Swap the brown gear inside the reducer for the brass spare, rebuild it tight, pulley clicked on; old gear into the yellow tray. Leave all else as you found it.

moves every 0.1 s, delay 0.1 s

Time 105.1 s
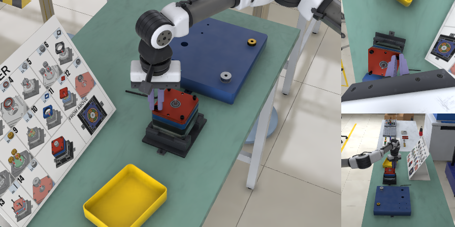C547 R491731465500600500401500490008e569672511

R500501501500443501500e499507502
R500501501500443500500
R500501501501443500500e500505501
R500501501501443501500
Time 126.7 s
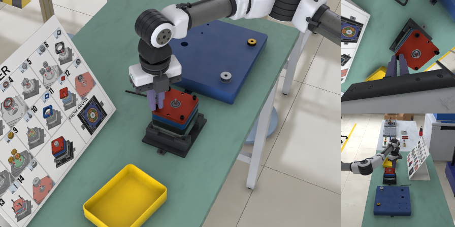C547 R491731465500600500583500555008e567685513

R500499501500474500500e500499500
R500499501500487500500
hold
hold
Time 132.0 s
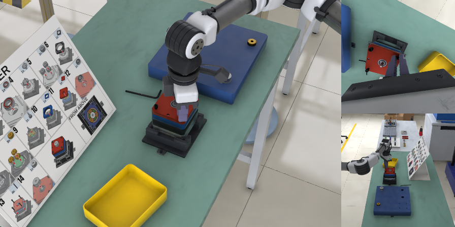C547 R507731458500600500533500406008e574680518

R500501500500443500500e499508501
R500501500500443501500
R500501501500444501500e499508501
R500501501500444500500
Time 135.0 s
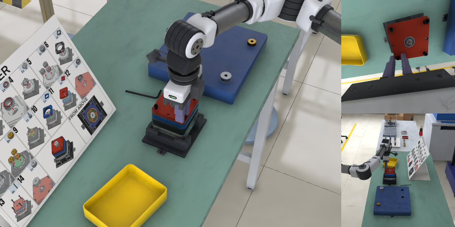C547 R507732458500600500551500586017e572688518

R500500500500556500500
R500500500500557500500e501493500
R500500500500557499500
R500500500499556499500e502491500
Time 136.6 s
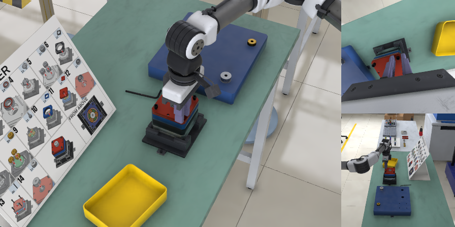C547 R507732458500600500433500426017e575674518

R500500500500556500500
R500500500500556500500
R500500500499557499500e502486496
R500500500499554500483
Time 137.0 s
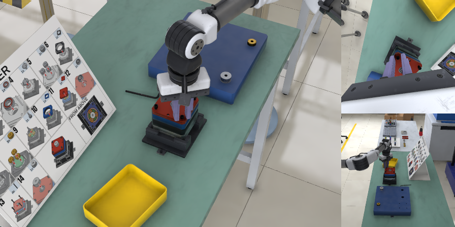C547 R507732458500600500401500486017e576670517

R500499500500542500500
R500500500500523500500
R500500500500490500500
R500500500500461500500e498508502
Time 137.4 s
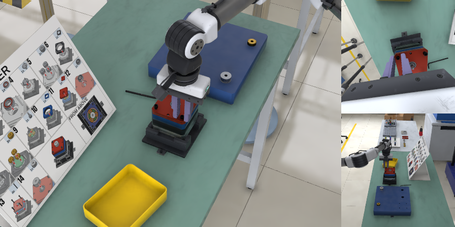C547 R506732458500600500410500543013e576667516

R500500500500446500500
R500500500500443501500
R500500500500443501500e498513503
R500500500500443501500
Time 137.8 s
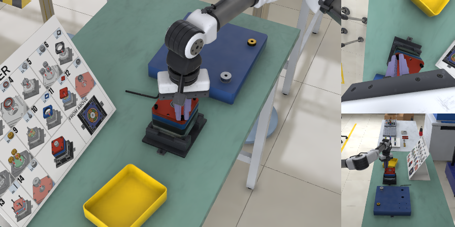C547 R507731458500600500402500480007e576671517

R500500500501443500500e497510501
R499500500501443500500
R499500500500443500500e498509501
R499500500500443501500
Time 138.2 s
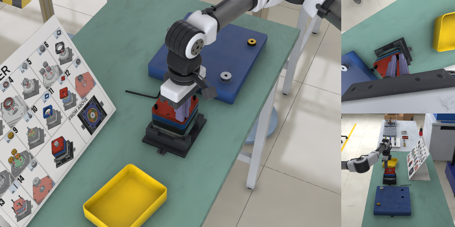C547 R507731458500600500457500410007e574676518

R500501500500443501500e499510502
R500501500500443501500
R500501500500443500500e499508501
R499501500500443500500
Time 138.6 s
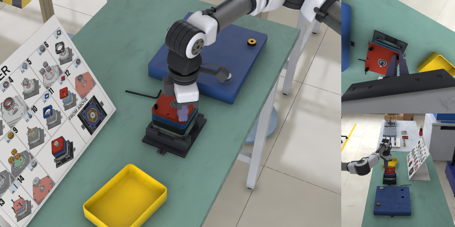C547 R507731458500600500536500407007e574681519

R500501500500443500500e498508500
R500501500500443501500
R500501500500443501500e500505501
R500501500500443500500
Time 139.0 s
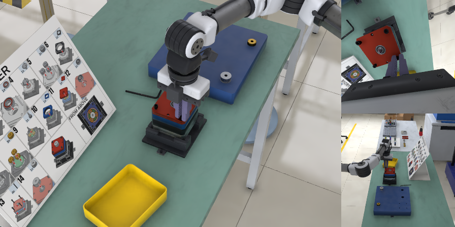C547 R507731458500600500588500453007e573683519

R500501500500442500500
R500501500500442501500e499506500
R500501500500443501500
R500501500500443501500e499505500
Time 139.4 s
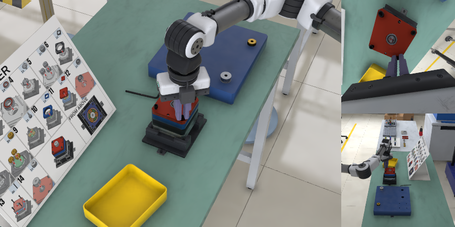C547 R507731458500600500591500542007e573686519

R500501500500443500500
R500501500500443500500e499506500
R500501500500443501500
R500501500500443501500e500502500
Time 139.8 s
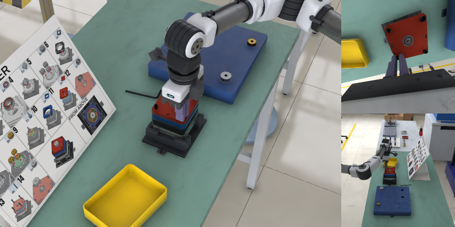C547 R506731458500600500541500591007e572688518

R500501500500443501500
R500501501500445500510
R500501501500458500500e500502500
R500501501500473500500
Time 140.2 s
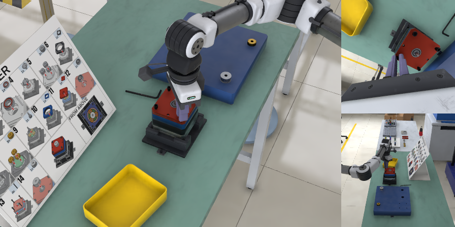C547 R506731458500600500455500589007e572690518

R500501501500487500500
hold
hold
hold
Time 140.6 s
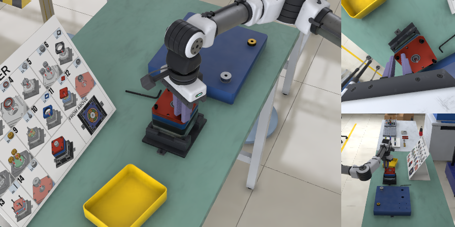C547 R506731458500600500441500580017e572690518

hold
hold
R500500499500522500500
R500500499500545500500
R500500500500556500500e501496501
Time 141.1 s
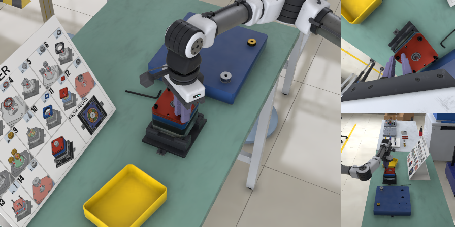C547 R506731458500600500467500595017e572691518

R500500500500557500500
R500500500500557499500e501492500
R500501500500557499500
R500500501500558500500e501493500
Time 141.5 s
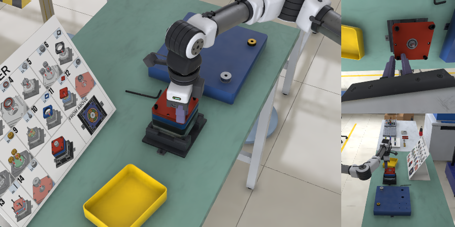C547 R506732458500600500537500593017e572689519

R500499500500558500500
R500499500500557500500e501493500
R500500500500557499500
R500500500500557499500e501494500
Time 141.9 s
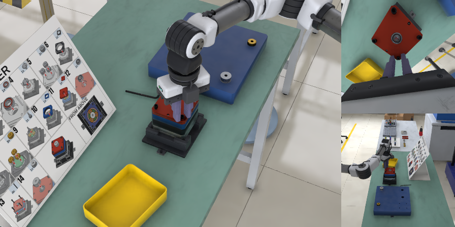C547 R506731458500600500593500536017e573686519

R500500500500557499500
R500500500500557500500e502490500
R500500500500557500500
R500500500500557500500e502491500
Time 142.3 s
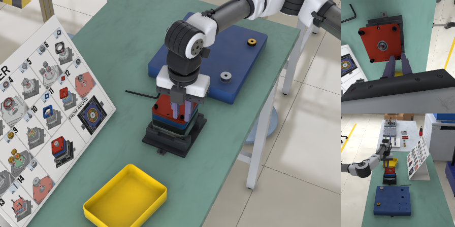C547 R506731458500600500590500457017e573684518

R500500500499557500500
R500500500500557500500e502492500
R500500500500557499500
R500500500499557499500e502489499
